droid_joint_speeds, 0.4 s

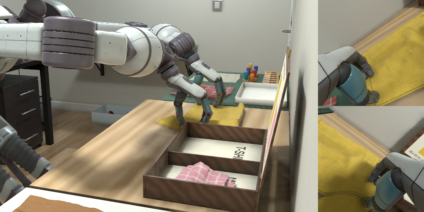R joints 131 28 -102 113 52 -78 92, 728 41 29, 0 0 -100, 100 -1 0, 43, tips 21 26 153, 30 90 154, 6 90 154. L joints 111 69 -79 118 54 -66 55, 733 313 29, 0 0 -100, -100 1 0, 44, tips 21 -26 153, 30 -90 154, 6 -90 154. Torso joints 280. Base. Camera 998 -1203 438, -29 92 -27, 95 30 0

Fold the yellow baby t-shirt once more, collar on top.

[-0.02, 0.00, -0.01, 0.00, -0.03, 0.01, 0.01, 0.64, 0.000, 0.000, 0.000, 0.000, 0.000, 0.000, 0.000, 0.000, 0.000, -0.02, 0.00, 0.00, 0.00, -0.03, 0.02, 0.01, 0.63, 0.000, 0.000, 0.000, 0.000, 0.000, 0.000, 0.000, 0.000, 0.000, 0.000, 0.000, 0.000, 0.000]
